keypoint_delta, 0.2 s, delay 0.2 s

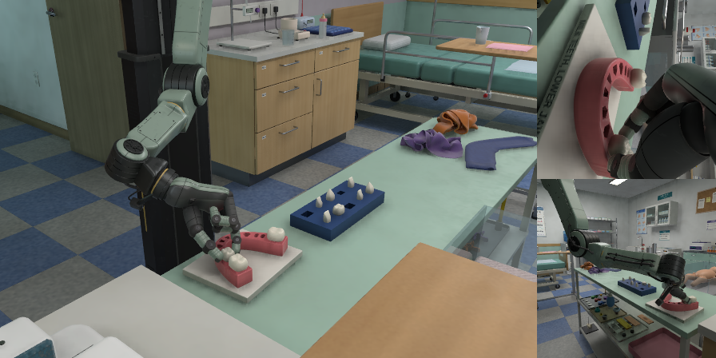R -82 540 854, 42 68 -60, 84 -5 54, 10, tips 19 35 149, 21 74 150, 8 54 76, -13 52 67. Camera 605, 0 41 91, 100 0 0

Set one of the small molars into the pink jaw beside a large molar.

R500500500492501495507500505t500495500i499508500m500500506r500497506
